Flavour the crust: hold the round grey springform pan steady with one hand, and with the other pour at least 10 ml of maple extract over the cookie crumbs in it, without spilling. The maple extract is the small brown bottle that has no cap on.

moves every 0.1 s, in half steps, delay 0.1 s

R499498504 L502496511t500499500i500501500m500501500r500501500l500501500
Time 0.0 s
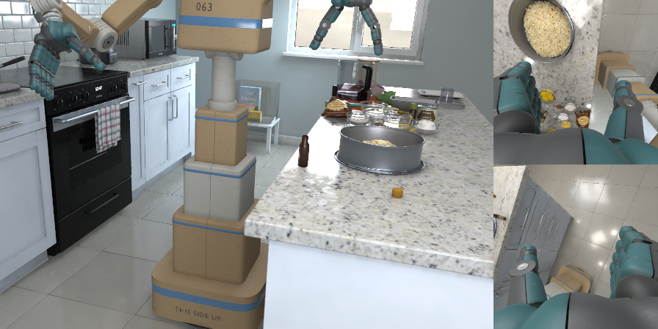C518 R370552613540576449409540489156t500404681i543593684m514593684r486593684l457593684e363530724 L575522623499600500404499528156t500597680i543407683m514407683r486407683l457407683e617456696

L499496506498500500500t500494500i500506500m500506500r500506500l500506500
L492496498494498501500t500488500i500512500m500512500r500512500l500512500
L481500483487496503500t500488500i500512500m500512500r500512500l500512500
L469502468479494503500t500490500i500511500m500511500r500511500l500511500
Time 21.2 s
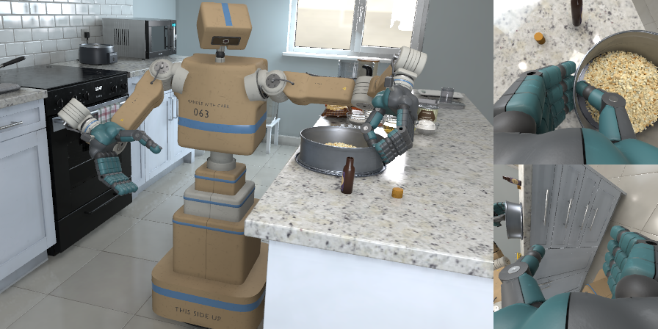C518 R426615595581549470446584491128t500422680i543576684m514576684r486576684l457576684e378621690 L592584562468582453418501557000t500512679i543490683m514490683r486490683l457490683e607564670

R586456476509494471500t500499500 L442494486500504502500
R587456474509494471500 L442494484
R588458476507494473500 L444494484500502502500l500509496
R588460476506494475500 L444494484500504502500
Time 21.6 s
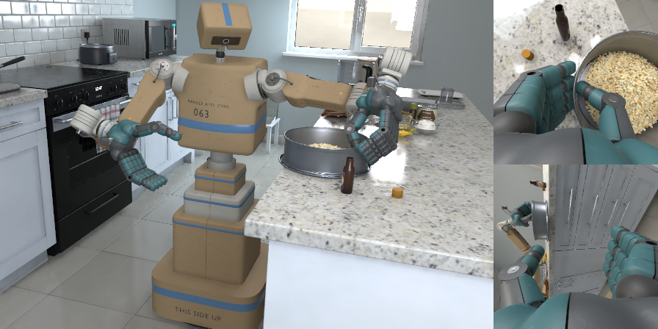C518 R446606589592532477466594495129t500421680i543576684m514576684r486576684l457576684e389617682 L579584558467582453420501559000t500512679i543490683m514490683r486490683l457490683e602569663

R588462476508496477500 L450494486
R590462476507496479500 L455494489500502502500
R592464479505496481500 L465494493
R592466479504498483500 L472494495
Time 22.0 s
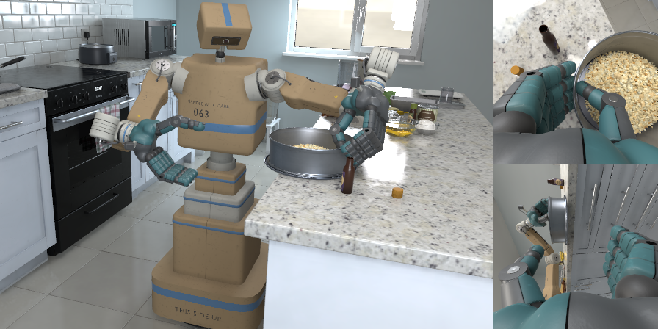C518 R466598583597516483483599499130t500421680i543576684m514576684r486576684l457576684e402613675 L569584554465582454421501562000t500512679i543490683m514490683r486490683l457490683e596573656

R593470479503500488500 L480492497501500502500
R593472479501500494500 L485494501
R586478484 L493494502
R577484490
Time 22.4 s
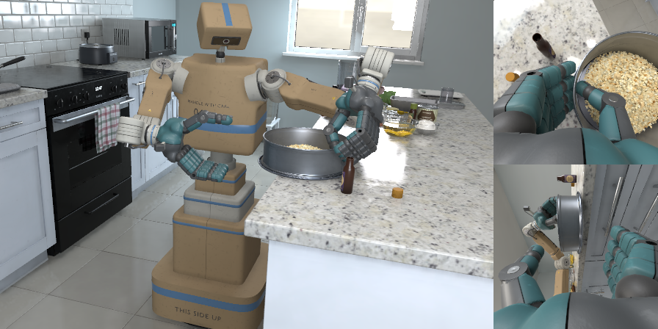C518 R487592577599509485492600502130t500421680i543576684m514576684r486576684l457576684e414605669 L565584552464582455422501563000t500512679i543490683m514490683r486490683l457490683e593574653

R555490495
R532494497
R512496501
hold
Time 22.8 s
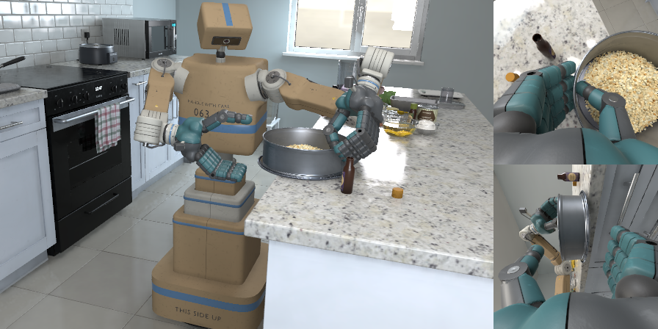C518 R499590575598509485491600502130t500421680i543576684m514576684r486576684l457576684e422600667 L565584552464582455422500562000t500512679i543490683m514490683r486490683l457490683e593574653

hold
hold
hold
hold
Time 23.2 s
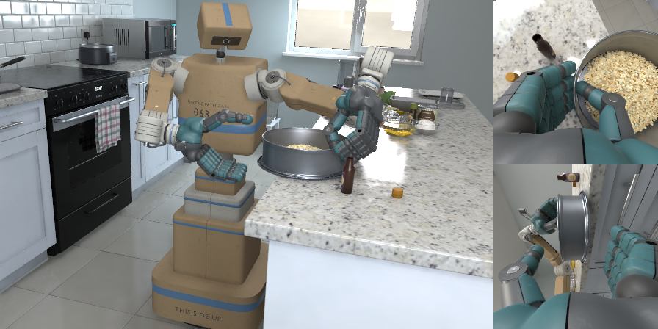C518 R499590575598509484491600502130t500421680i543576684m514576684r486576684l457576684e422600667 L565584552464582455422500562000t500512679i543490683m514490683r486490683l457490683e593574653

hold
L500492502
hold
hold
